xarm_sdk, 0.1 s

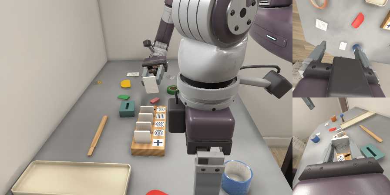R 479 -99 141, 13 94 -30, 97 -19 -18, 49. L 360 399 230, 0 0 -100, 0 -100 0, 94. Base. Camera 402 628 484, 12 -86 -49, -99 -10 -6
right.set_servo_cartesian([478.8, -99.0, 141.2, -149.6, -69.6, 50.0])
right.set_gripper_position(442)
left.set_servo_cartesian([359.8, 398.7, 230.0, 180.0, 0.1, 0.0])
left.set_gripper_position(850)
base.move(0.0, 0.0, 0.0)

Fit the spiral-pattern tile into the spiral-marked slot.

right.set_servo_cartesian([493.3, -85.1, 106.9, -171.9, -75.2, 78.9])
right.set_gripper_position(353)
left.set_servo_cartesian([360.2, 398.6, 229.9, 179.9, 0.1, 0.0])
base.move(0.1, 0.0, 0.0)
